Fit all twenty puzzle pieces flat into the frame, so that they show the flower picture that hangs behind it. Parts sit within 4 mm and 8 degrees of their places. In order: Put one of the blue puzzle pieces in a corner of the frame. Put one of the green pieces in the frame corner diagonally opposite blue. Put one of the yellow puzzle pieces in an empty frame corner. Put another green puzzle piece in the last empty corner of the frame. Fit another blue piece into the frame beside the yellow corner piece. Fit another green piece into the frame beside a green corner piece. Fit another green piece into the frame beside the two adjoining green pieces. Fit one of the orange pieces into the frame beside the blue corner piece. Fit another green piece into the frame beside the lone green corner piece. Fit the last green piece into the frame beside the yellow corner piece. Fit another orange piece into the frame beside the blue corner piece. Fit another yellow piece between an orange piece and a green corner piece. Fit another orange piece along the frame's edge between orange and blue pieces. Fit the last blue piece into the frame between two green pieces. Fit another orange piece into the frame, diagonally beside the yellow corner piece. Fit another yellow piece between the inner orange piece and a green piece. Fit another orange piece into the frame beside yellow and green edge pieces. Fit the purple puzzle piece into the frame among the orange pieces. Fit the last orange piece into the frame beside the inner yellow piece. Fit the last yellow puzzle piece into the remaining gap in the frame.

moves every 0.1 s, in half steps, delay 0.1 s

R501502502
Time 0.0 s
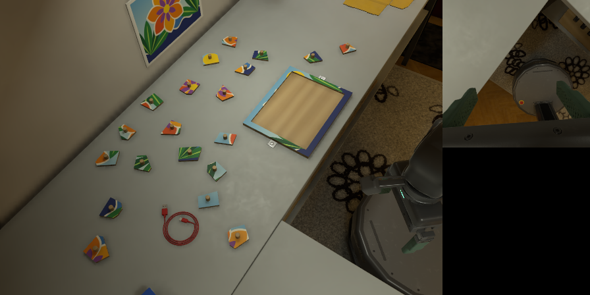C556 R570673323500600500487500599110e638567363

B503499504
B512497514
B524494528
B536491541
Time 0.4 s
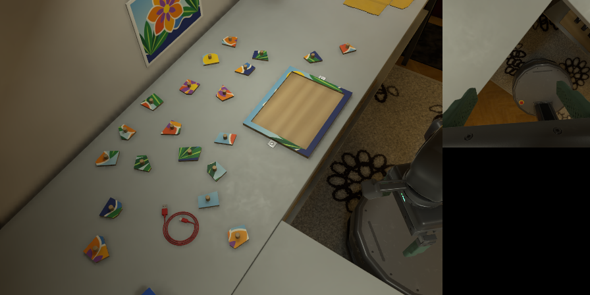C556 R569672320500600500485500599110e637567363

B546489553
B554487562
B560487569
B563486573
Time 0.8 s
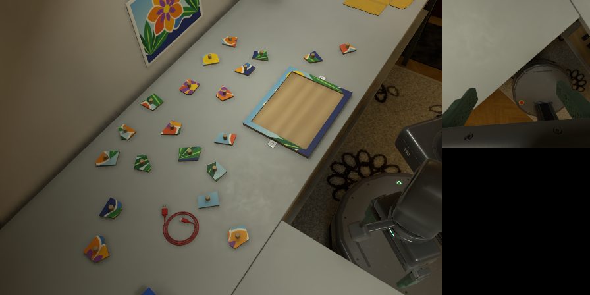C556 R560673305500600500469500595110e622567358

B564487575
B562487573
B559487568
B552488560
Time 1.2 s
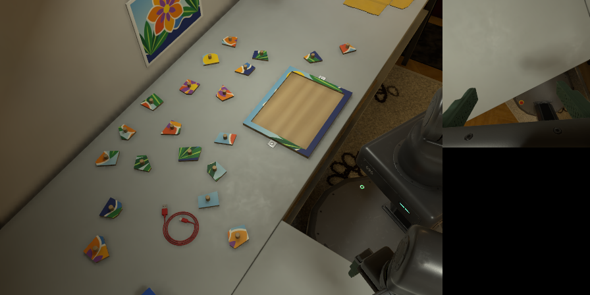C556 R553673282500600500449500586110e602567348

B544490551
B533492540
B522494527
B510497512
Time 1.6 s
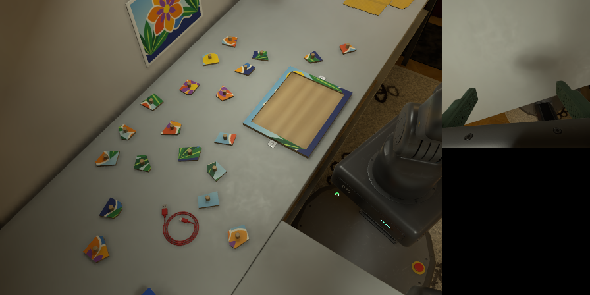C556 R551673267500600501437500578110e589567338

hold
hold
hold
hold
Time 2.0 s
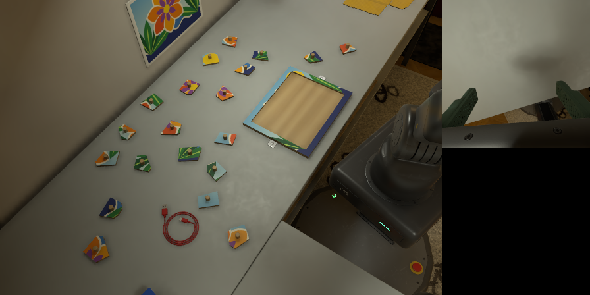C556 R552673266500600500436500577110e588567337

hold
hold
R498504507500500500460
R493510513500500500460
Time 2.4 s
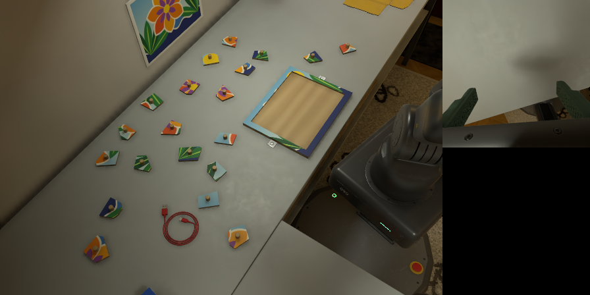C556 R551673266500600500436500577110e588567337

R479516529500498500460
R464522545499496498500
R449528565499494498500
R437534582498494501460
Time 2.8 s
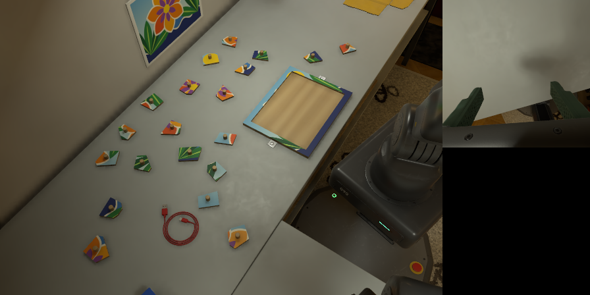C556 R546676273501600500435501576083e586567338

R429540591500494503460
R425544596501494502460
R423548597501492502464
R423550597501492502500
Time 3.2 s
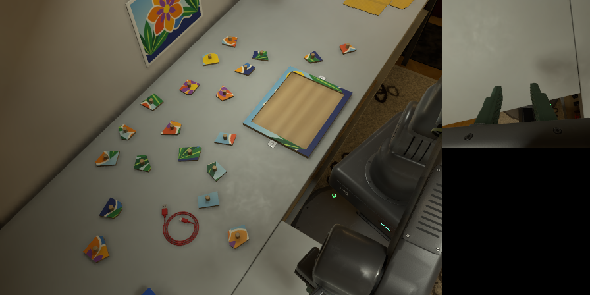C556 R530685293501600500431501573028e581567342

R425550596501492502500
R425552596501494502500
R425554596501494502500
R423554597500492500500
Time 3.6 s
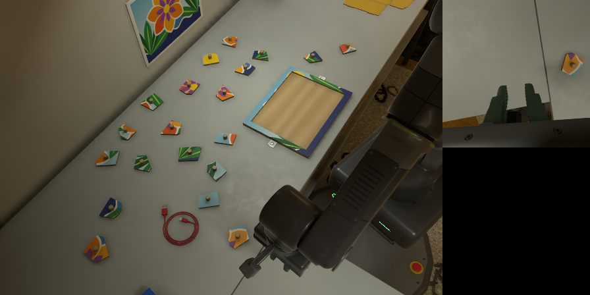C556 R514696313500600500428501569024e570569343

R422552596500492500500
R422550596501492502500
R424546594502492503500
R425544596501494502500
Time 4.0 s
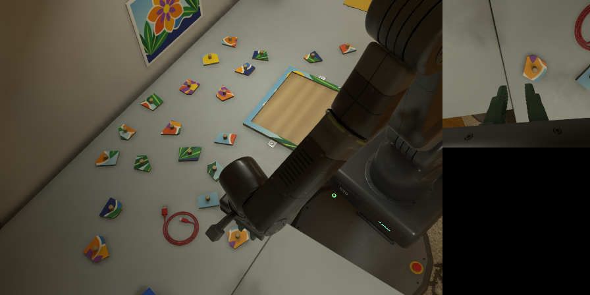C556 R498706333501600499424501564024e554574344

R424540594501494502500
R424534594501492502500
R431528587501492502500
R439522578501494502500
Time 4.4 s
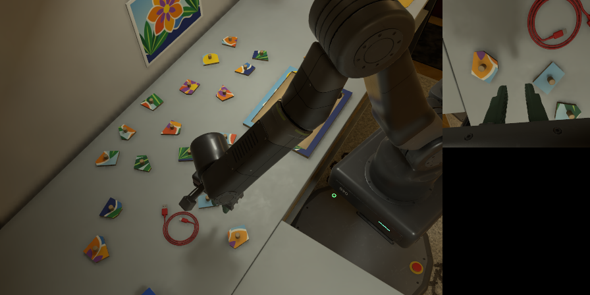C556 R482714354501600499420501560024e538581351

R454514558501496502500
R469506539
R485502519
R496502508
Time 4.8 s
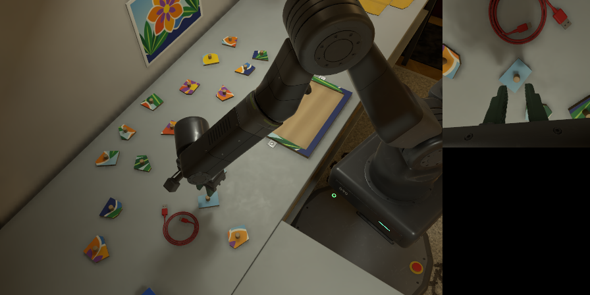C556 R473717365500600500419501558024e530586358

hold
hold
R502500499
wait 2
R503500500500498500500
R503506500
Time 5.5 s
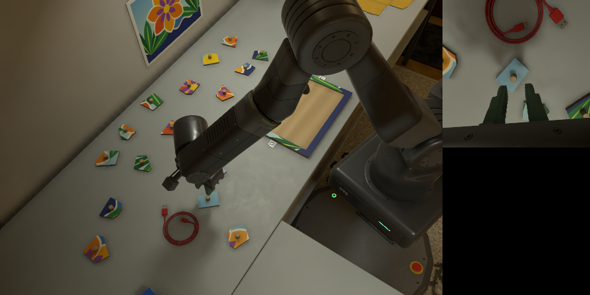C556 R473717365500600500419500558024e529586358

R503518498
R505532496
R505540496
R506544498
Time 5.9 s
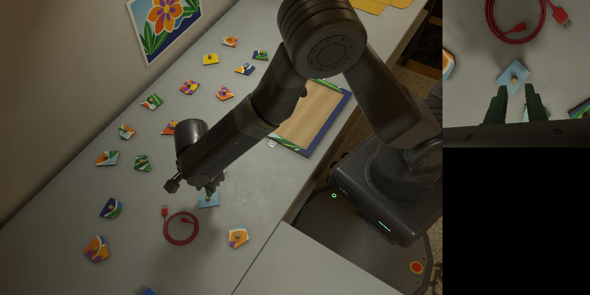C556 R473720365500600500418500558024e527588358

R504542499
R504532499
R502522499
R502512499
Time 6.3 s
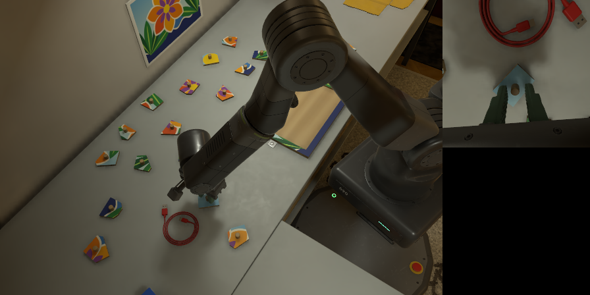C556 R473728365500600500418500558024e522593356

hold
hold
R503500500500500500476
hold
hold
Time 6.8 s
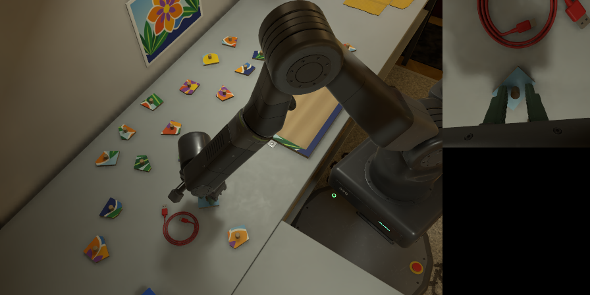C556 R473730365500600500418500558024e521594356

hold
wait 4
R506502501
hold
hold
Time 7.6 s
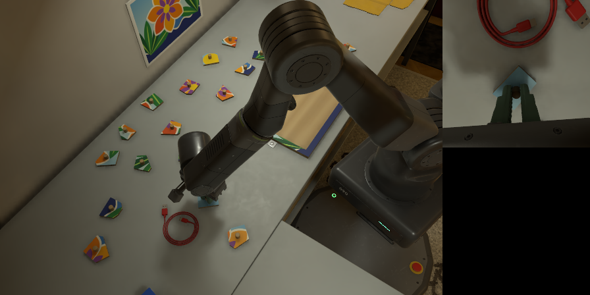C556 R473730365500600500418500558011e521593356

hold
R503490500
R503478500
R504462502501504502500
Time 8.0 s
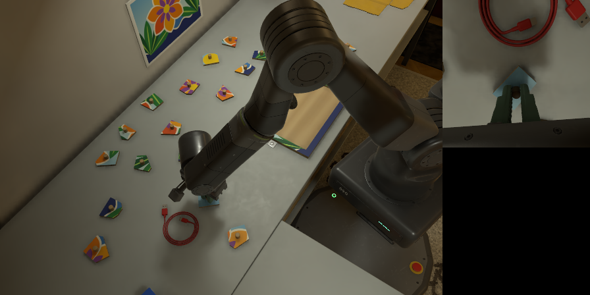C556 R474728365500600500418501558011e522593356

R508454507501508502500
R513456517500518500500
R520464532500532500500
R530480548500546500500
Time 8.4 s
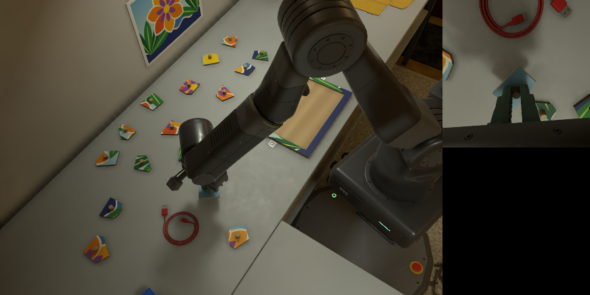C556 R475719368500600500425500566011e528587358

R538494559500556500500
R540500565500564500500
R544502567500568500500
R545500569500570500500
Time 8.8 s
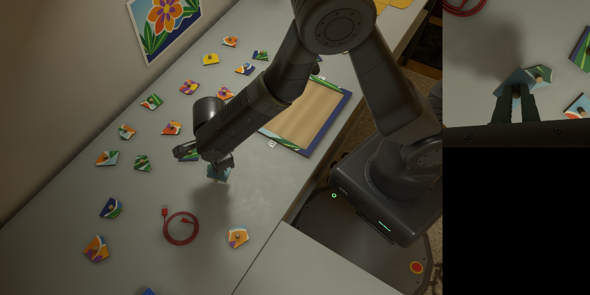C556 R483718380500600500459500591011e532583365

R544500570500570500500
R543502568500568500500
R543502568500568500500
R544500570502568499500
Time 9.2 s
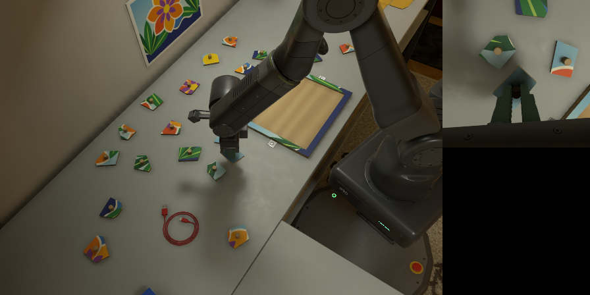C556 R492718395500600499510501600011e535581374

R544500570502568499500
R543502568500568500500
R543502568500570500500
R543502568502570499500
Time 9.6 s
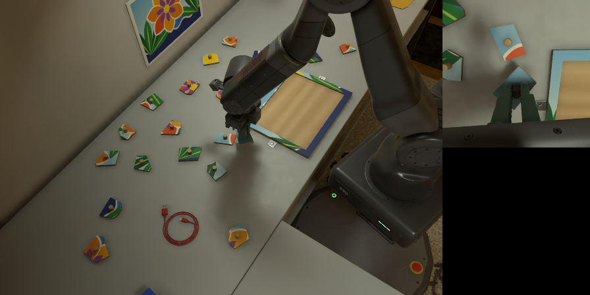C556 R501718410500600499558501582011e539580383

R543502568502568499500
R541502567500564500500
R539502561500560500500
R532506548502550499500
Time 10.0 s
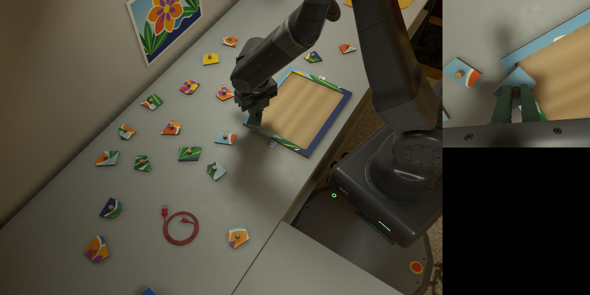C556 R510718425500600499590501544011e542580392

R523512536502538499500
R514522522501522502500
R507530509501510502500
R504530502
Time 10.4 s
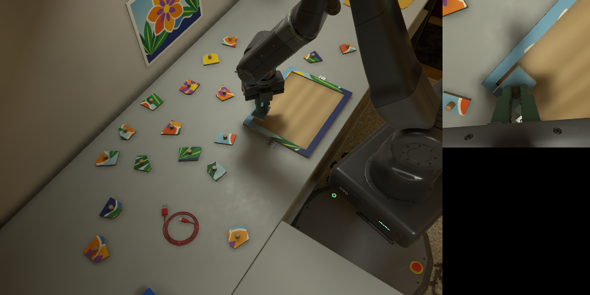C556 R514721432500600500598501521011e542581398

R502524499
R502514499500500500500
hold
hold
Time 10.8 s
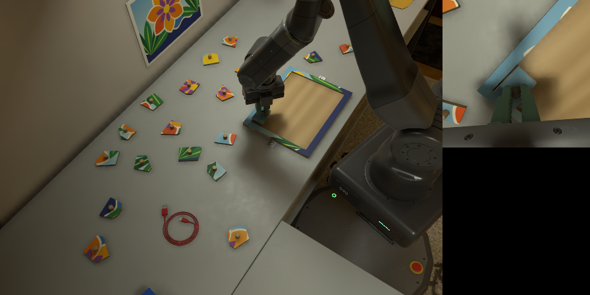C556 R514725432500600500598500521011e539584400

hold
hold
R500500497
hold
R499502498
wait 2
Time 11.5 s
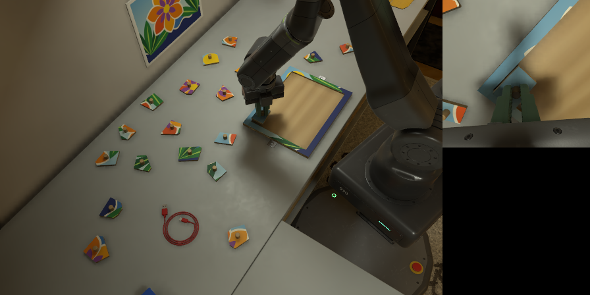C556 R514725432500600500598500521011e539584400

hold
R503504498
R504508495500502500500
R502510496
R500512497
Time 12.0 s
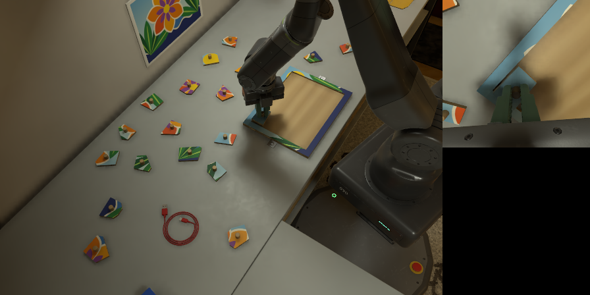C556 R514726431500600500598500520011e539584400

R502512499
R499510498
R499508498
R499508498
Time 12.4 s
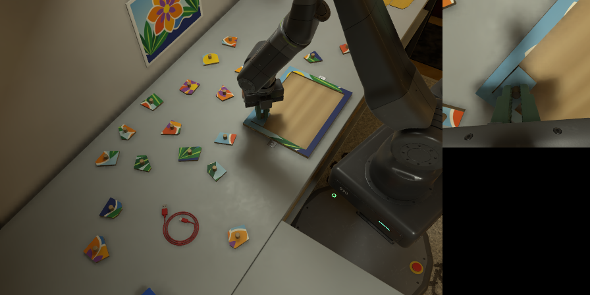C556 R514728431500600500598500520011e537586401

hold
hold
R502504499500500500513
hold
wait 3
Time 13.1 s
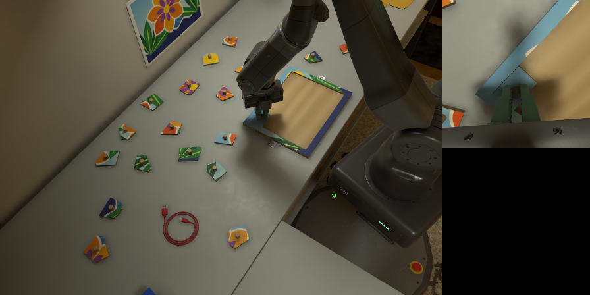C556 R514728431500600500598500520017e536586401

hold
R500498497
R500492497
R502482499
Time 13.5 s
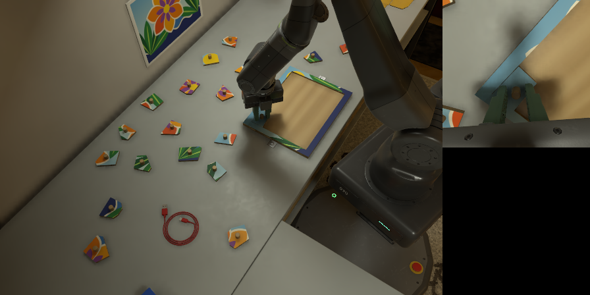C556 R514729431500600500598500520024e536586401

R501472504500502500500
R501466512500506500500
R503472530500516500500
R505480552500528500500
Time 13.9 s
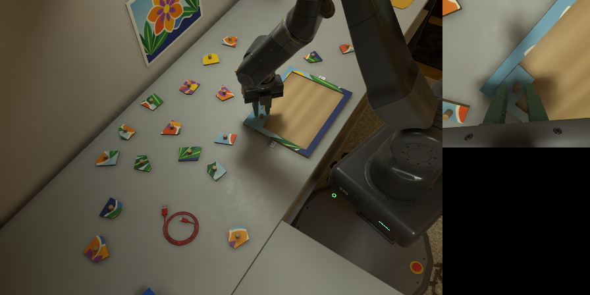C556 R514723432500600500598500518024e540583399

R504490578500544500500
R506498596500554500500
R508502608500558500500
R509502612502562499500
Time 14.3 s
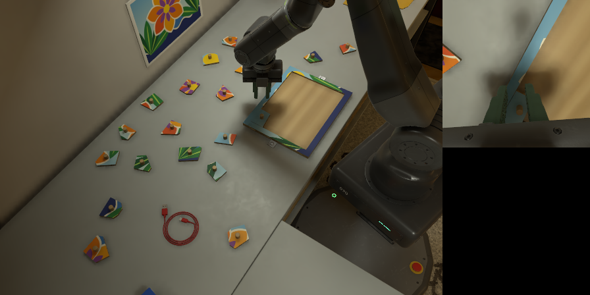C556 R515720448500600499599500488024e543584407

R508500615502564499500
R508500615503564500500
R508502615501562502500
R506502612500560500500
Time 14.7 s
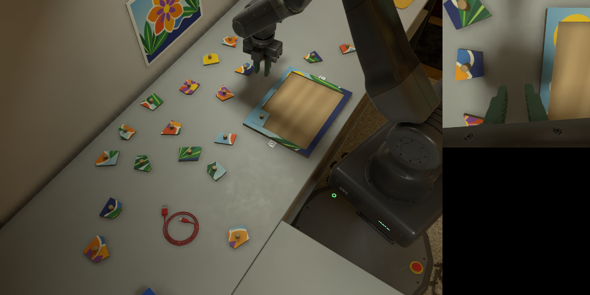C556 R516720473500600500583500444024e545591421

R507502604502558499500
R505504592503552500500
R505508569503538500500
R503512546500526500500
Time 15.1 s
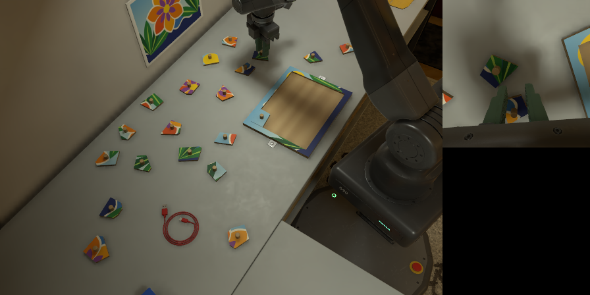C556 R518720496500600500553500415024e546600433

R500514523500514500500
R500512510
hold
R500502497
